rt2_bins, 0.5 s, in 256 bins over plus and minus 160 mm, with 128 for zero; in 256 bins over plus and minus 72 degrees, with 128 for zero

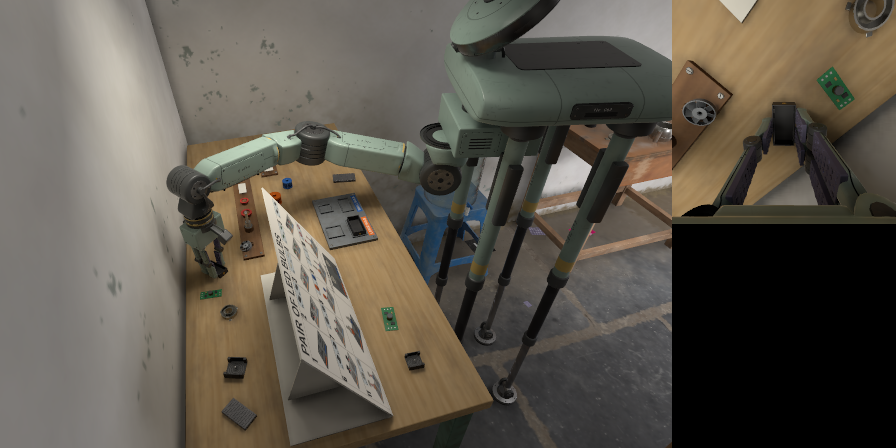R 825 230 905, 0 0 -100, 53 85 0, 27. Base. Camera 506 960 1657, 1 -76 -65, -100 1 -3

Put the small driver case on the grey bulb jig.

0 110 105 154 128 128 120 210 128 128 128
